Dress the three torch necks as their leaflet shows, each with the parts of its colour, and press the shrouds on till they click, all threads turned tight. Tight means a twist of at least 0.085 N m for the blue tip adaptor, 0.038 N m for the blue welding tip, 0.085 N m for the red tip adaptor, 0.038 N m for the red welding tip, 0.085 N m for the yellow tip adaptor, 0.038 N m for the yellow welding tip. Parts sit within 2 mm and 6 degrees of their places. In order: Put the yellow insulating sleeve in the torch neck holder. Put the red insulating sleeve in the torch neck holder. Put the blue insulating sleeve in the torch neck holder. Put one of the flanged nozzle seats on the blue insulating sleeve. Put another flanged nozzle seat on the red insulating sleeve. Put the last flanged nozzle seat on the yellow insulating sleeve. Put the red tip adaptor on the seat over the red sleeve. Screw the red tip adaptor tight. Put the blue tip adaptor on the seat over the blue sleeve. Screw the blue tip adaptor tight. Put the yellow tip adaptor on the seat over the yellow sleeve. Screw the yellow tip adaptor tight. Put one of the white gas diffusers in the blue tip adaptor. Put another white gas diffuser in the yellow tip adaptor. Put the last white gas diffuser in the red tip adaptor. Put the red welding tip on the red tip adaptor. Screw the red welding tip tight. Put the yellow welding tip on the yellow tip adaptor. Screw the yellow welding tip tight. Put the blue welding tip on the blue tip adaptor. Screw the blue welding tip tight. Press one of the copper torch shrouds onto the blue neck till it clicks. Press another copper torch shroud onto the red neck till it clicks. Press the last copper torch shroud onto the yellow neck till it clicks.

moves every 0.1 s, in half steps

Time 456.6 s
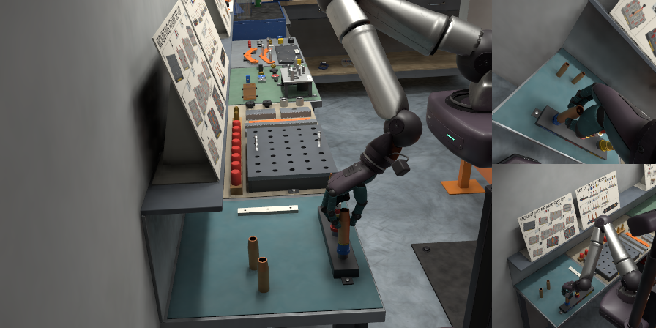C526 R545652489499600499400499499016t516531624i524562625m505562624r490543556l478542551e549542553

R503496500e501502504
R501492501
hold
hold
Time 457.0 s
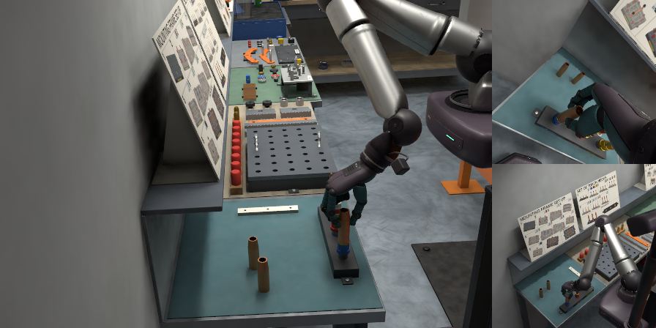C526 R545652489500600499400500500016t516531624i524563625m505562624r490543556l478542551e550542554

hold
Rt501516495i499492498m500494498
R504496502500498500500t501500500i500499500m500499500
R503498500t500498500i500502500m500502500
R503496500t500496500i500504500m500504500
R503476500t500493500i499507500m500507500r500499502l500499501
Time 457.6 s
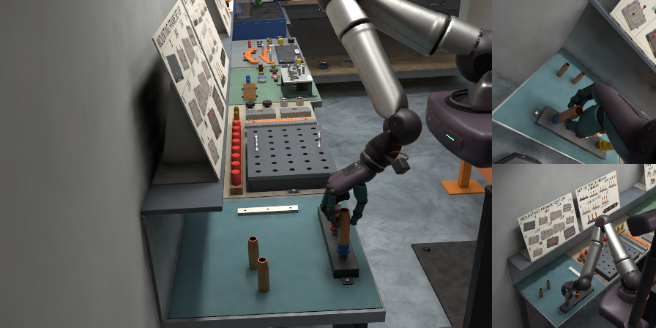C526 R545652489500600499400500499022t516528624i524565625m505564625r490543556l478542551e550541554

R501448501t499494500m501508500r500497503l500499503
R501416501t499496500i500503500m501504500r500498506l500499503e552418517
R497396500t499499500r500499504l501499506e572402523
R476402484e563414514
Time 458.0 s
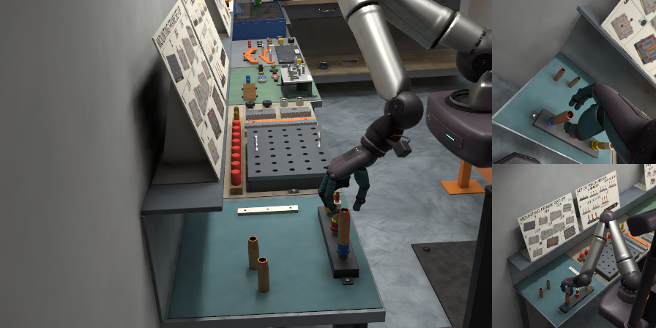C526 R545643489500600499400500499033t515523624i524571626m506571625r490540560l478540554e557530556

R450422468r500500502l501499504e544444500
R423464449r500500502l500499502e502488479
R407500440r500500502e470524465
R402528438r500500502l500500501e449550458
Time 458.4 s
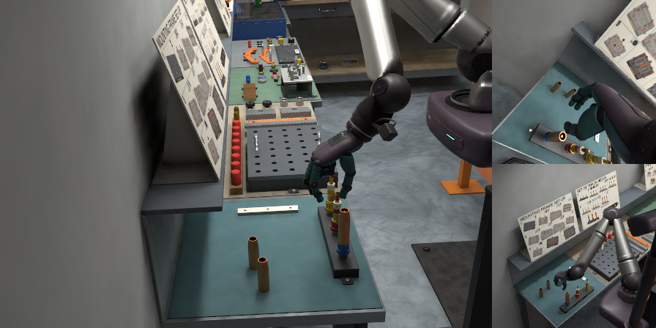C526 R537631483500600499400500499033t515523624i524570626m506570625r490540563l478539559e560525554

R399542444500500500500r500500502e444562456
R401554454r500500502e446570458
R402564464e449574463
R407574478e454576469
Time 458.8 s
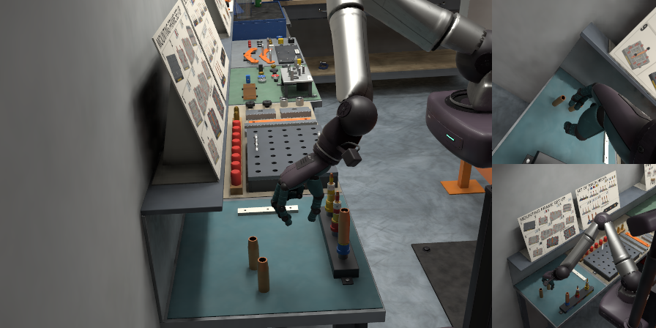C526 R519639474501600500400501499033t515523624i524570626m506570625r490540565l478539559e551535547

R414578488e460576475
R425574497e468570481
R436564500e474562484
R455552502e480550488
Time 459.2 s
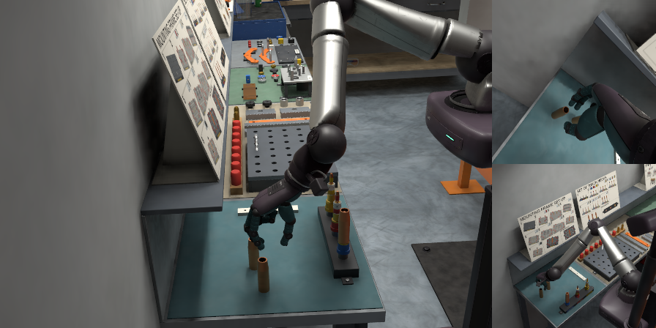C526 R504653472501600500400501499033t515523624i524570626m506570625r490540566l478539559e545547544

R473542501e486536491
R489528503e492526494
hold
hold
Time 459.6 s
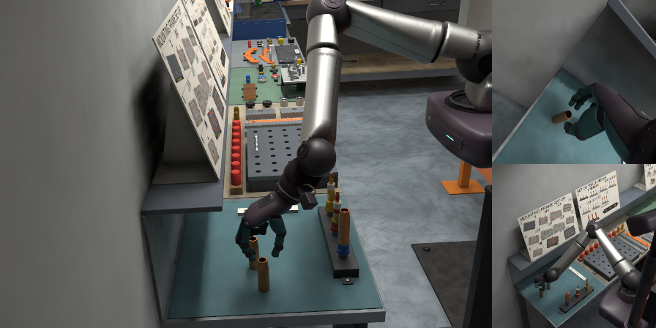C526 R500658472500600500400500499033t515523624i524570626m506570625r490540566l478539559e543552543

hold
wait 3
R501498504
hold
hold
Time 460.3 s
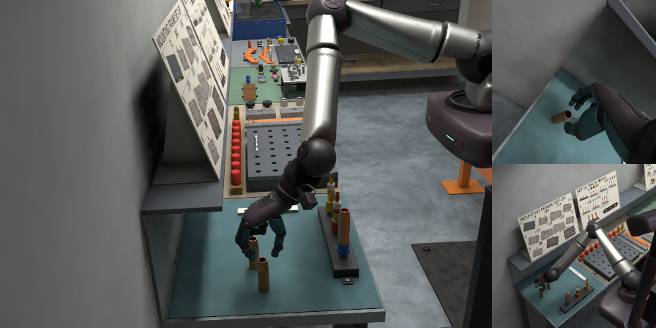C526 R500658472500600499400500499033t515523624i524570626m506570625r490540566l478539559e543552543

R501498501
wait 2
R501514501
R501530501
R504544502
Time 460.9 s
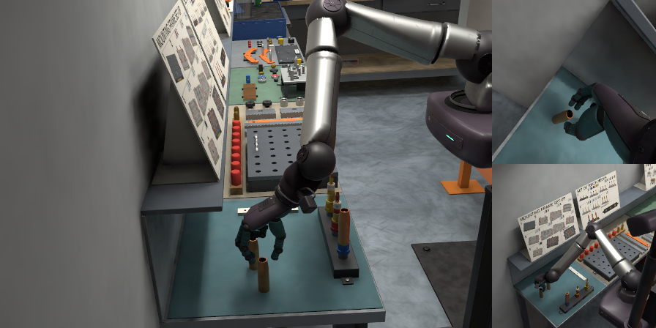C526 R500661472500600499400500499033t515523624i524570626m506570625r490540566l478539559e543553543

R504548502
R504542502
R503536503
R501520501
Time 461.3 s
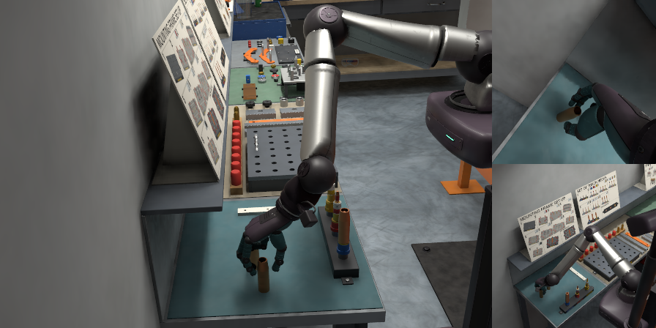C526 R500668472500600499400500499033t515523624i524570626m506570625r490540566l478539559e541558541

R501510501
hold
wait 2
Rt500505500i500494500m500496500
hold
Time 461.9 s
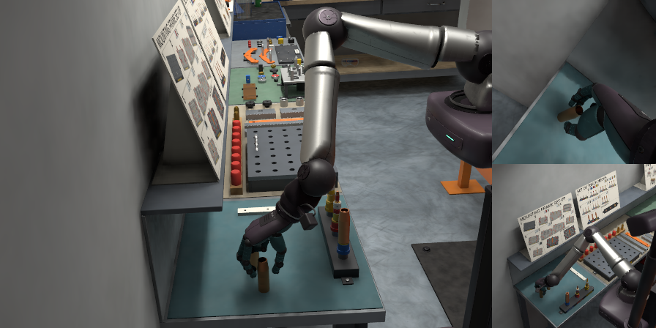C526 R500669472500600499400500499031t515524624i524569626m506570625r490540566l478539559e541559541

Rt500505500i500494500m500496500
Rt500505500i499494500m500496501
Rt500504500i499494500m500496501
Rt500499500i500499500m500495500
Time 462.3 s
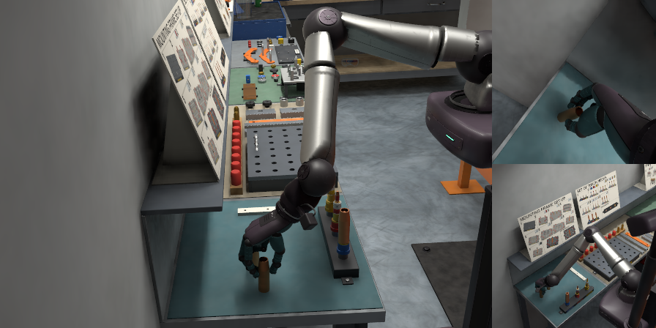C526 R500669472500600499400500499021t515528625i524563626m506564626r490540566l478539559e541559541

Ri500500499m500494499
Rt501506499i500495499m500498499
Rt501513497i499492498m500498498r500500498l501500498
Ri499493499m500499499r500500497
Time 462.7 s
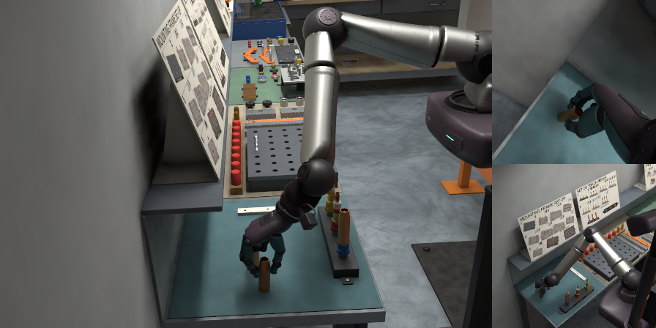C526 R500669472500600499400500499019t515528625i524562626m506562625r490540565l478539559e541559541

R506496503t501512497m500496499l501500497e500504506
R518480516i498492498m500495499r500500497e505488517
R536462532m499495498r500500497l501500498e512470533
R557440554500502500500t502512497l501500498e524440552
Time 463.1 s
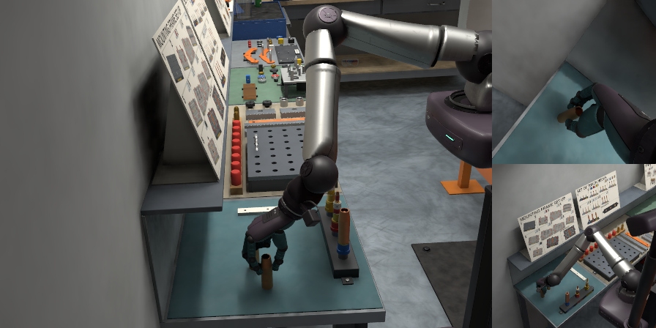C526 R502667474500600500400500499018t514529624i524562626m507563626r490540562l479539556e542557543

R575428567t502513497r500500497l500500498e534428562
R583420576t502514496i499491497m500495498l500500498e545418568
R587418577t502516496i499490497m500494498r500501497l500500498e553414571
R587418577l500501498e563410569
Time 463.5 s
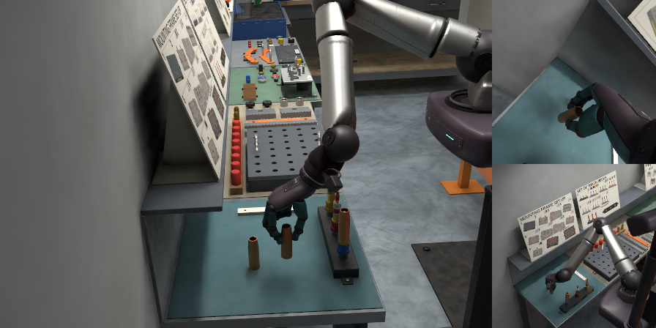C526 R513656483500600499400500500018t514529624i524562626m506562625r490540559l479539554e549544554

R586418578r500501498l500501498e573408565
R586418578e585406560
R589418578e598404556
R589420578t503515495i498490496r499501499l500501499e612402551
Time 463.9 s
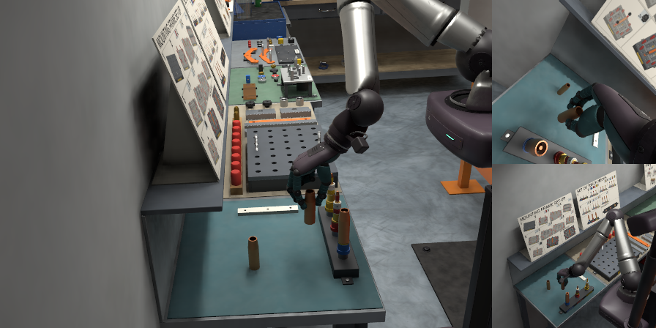C526 R529641497500600499400500500017t514530625i525562626m506562626r490541557l479540552e562529565

R586424576e625400544
R579434571501500499500e627408534
R569450561t503515496r500502499e615426523
R547484541
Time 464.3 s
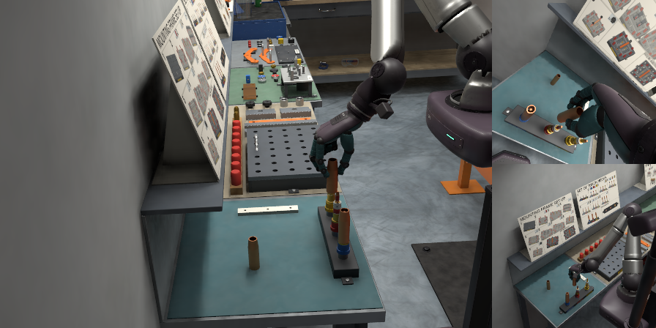C526 R542630509500600500400500500017t514530624i525561626m506562625r490542556l478541551e582513571

R525512520
R508522506
hold
hold
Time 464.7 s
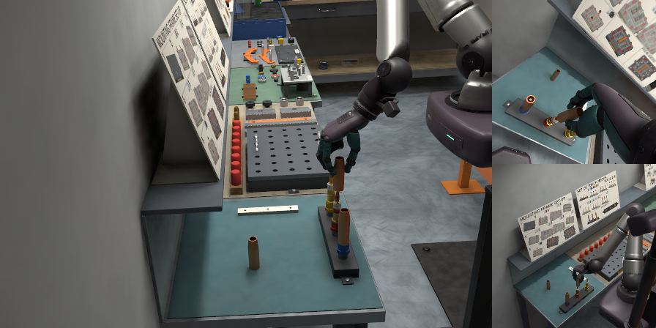C526 R545632512500600500400500499018t514529624i525561626m506562625r490543556l478541551e583515573

hold
hold
R499500499501500499500
R497500497503500497500
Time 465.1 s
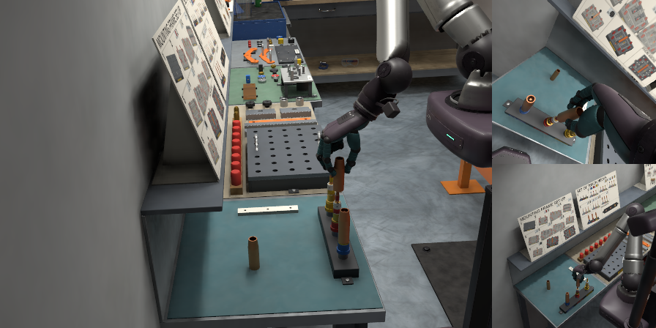C526 R545632512500600500400500499018t514529624i525561626m506562625r490543556l478541551e583515573

hold
R499502499
R501512501
R501526501
